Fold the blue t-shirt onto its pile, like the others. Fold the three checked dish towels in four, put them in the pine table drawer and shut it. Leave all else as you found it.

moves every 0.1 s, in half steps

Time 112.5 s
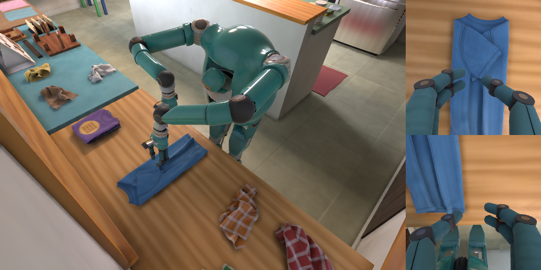C547 R458712470500600500432500573035t500474646i512526647m488526646e419650534 L450714408479596481431499573027t500523645i512479646m488479647e529635402

L553476470503500495500
L524488487
L505498498
hold
hold
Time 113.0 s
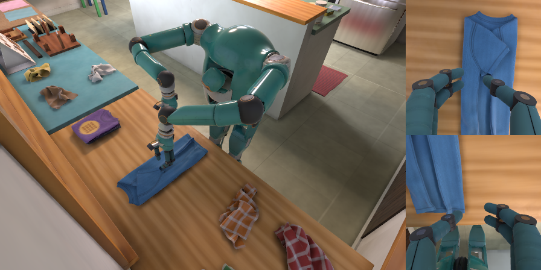C547 R458712471500600500432500573035t500474646i512526647m488526646e419650534 L455711405481597482431499573030t500524645i512477646m488477647e535633398

R502500501500512500500 L522500506503486499500
R502504501500526500500 L545502513507472499500
R504506502500534500500 L553504515509468500500
R506506501499534497500 L551506518511468501500t500501500i500499500m500499500
R505508498499532497500 L547506518511468501500
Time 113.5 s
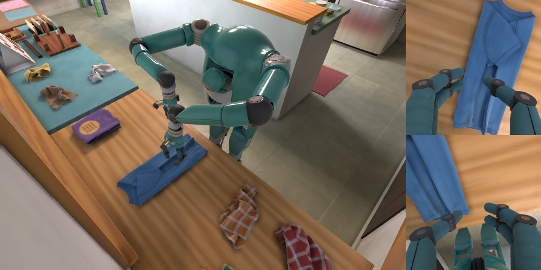C547 R459713471501600499450501586035t500474646i512526647m488526646e419652534 L465712409484597484417495556030t500525645i512477646m488477647e541631395

R504510500501534498500 L544506519510466498500m500499500
R506510501501534498500 L543508521510466498500
R507512499500532500500 L540508522509468500500t500501500i500499500m500499500e521494494
R508512497498532499500 L538510523509468500500
R507514499499534497500t500499500 L536510522509468500500
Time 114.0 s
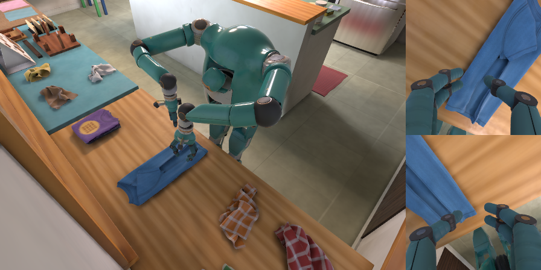C547 R461716470502600498482502598035t500474646i512526647m488526646e420654534 L478714415488599489403491524033t500526645i512475646m488475647e547631393

R509516500501534498500 L535514524512468499500
R510514498501532498500 L533512523512468499500i500499500m500499500
R511514496499532497500 L532514525509468500500
R510516498499532497500 L532514525509468500500t500501500
R510518498500532500500 L531514524509468500500
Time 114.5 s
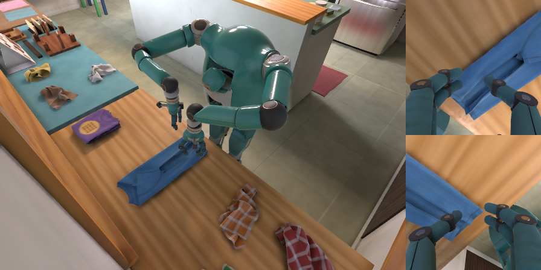C547 R464720470503600497513502599036t500473646i512526647m488526646e421659534 L487718422491599495401490493035t500526645i512475647m488475647e552633391

R510518498500534500500 L529516523509468500500
R511518496501534498500 L526516524510468498500
R513518497501532498500 L526516524510468498500
R513518497501530498500 L523520525507468499500e504508497
R513520495501528498500 L523522527505470498500
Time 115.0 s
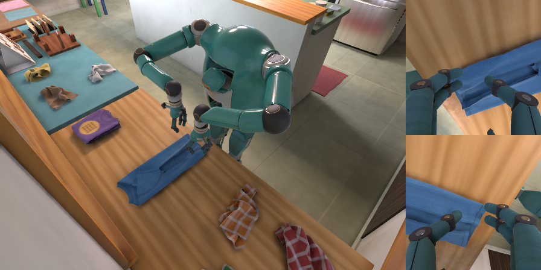C547 R467725469504600497542501591036t500473646i512526647m488526646e422664532 L494723429492600500408493463035t500527645i512475647m488475647e555636390

R516524495501528498500 L518526531506472496500
R517526493500530500500 L514530531506472496500
R520528492500530500500 L511536532504472495500
R520528490501528498500 L507538535504472495500
R520530490501528498500 L507538537504472495500
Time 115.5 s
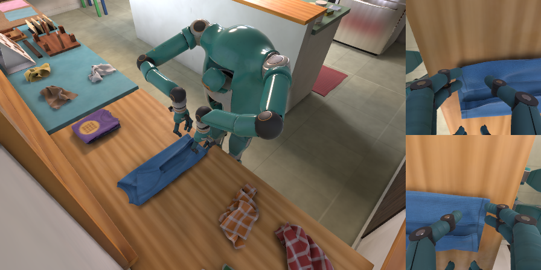C547 R472733467504600496565500576036t500473646i512526647m488526646e426670529 L497732438496600503421498439035t500527645i512475647m488475647e551643391

R520528490501526498500 L504536533506474496500
R513518495500516500500 L504522520504484497500
R505506498500506500500 L501508507500494500500
hold
hold
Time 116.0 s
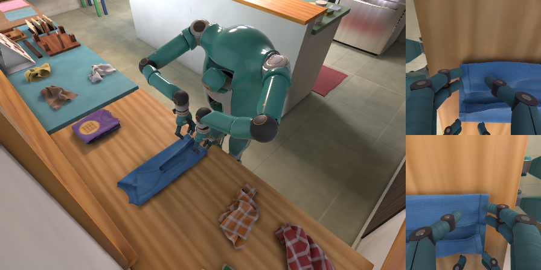C547 R474736466504600496573500569036t500473646i512526647m488526646e428674527 L497736442496600504427500431035t500527645i512475647m488475647e548648392

R497506501 L498506499
R496512500502500501500 L496512498
R494516499 L496516500498500499500
R496516500 L496514500e486504506
R496516500 L495514502498500499500
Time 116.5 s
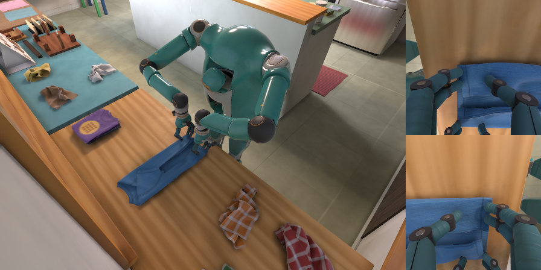C547 R473739466503600497573500569036t500473646i512526647m488526646e428675528 L496739441497600503427500431035t500527645i512475647m488475647e547650393

R496514498501500503500 L495512502
R498508499 L497510501
R498502499500500500500
L500500500
R500500500
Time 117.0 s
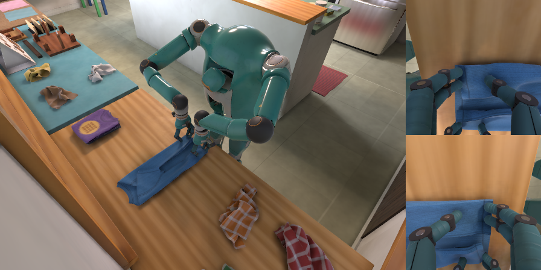C547 R473741466502600498573500569036t500473646i512526647m488526646e429676527 L496741442497600503427500431035t500527645i512475647m488475647e546651393

hold
R500502500 L500502500
R500504500 L500504500
R500506500 L500506500
R500506500 L500506500
R500506500 L500506500i500499500
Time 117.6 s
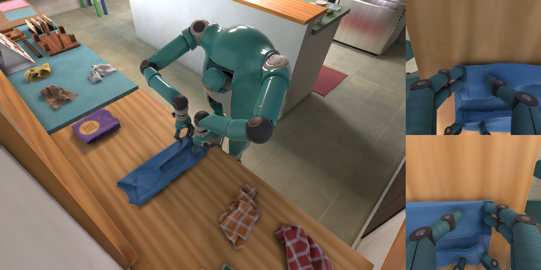C547 R473742466503600498573500569036t500473646i512525646m488526646e429676528 L496742442497600503427500431035t500527645i512475646m488475647e546651393

R500506500 L500506500
R500506500 Lm500499500
Rt500501500 Lm500501500
R499506497t500508498i500495499m500495499 Lt500493498i500505499m500506498
Rt500515495i500489497m500489497 L499506497t500484495i500512497m500513496
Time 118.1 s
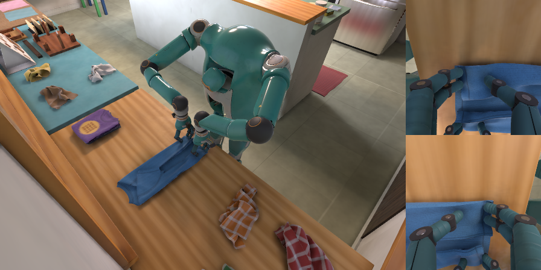C547 R473743465503600498572500569030t500477645i512523646m488524646e429677527 L496742442497600503427500431029t500524644i512477645m488478646e545651393

R496504498t500524490i500482494m500482494 L497504496t500475490i500519494m500520493
R495502497t500525488i500479493m500479493 L495502496t500475489i500520493m500521493
R495502497t500517492m500485495 L495502497t500483493i500515495
R497502496t500508498i500491498m500491498 L496502498t500493499i500508499m500508499
R497504496t500505500i500494500m500494500 L497502496t500497500i500504500m500505499
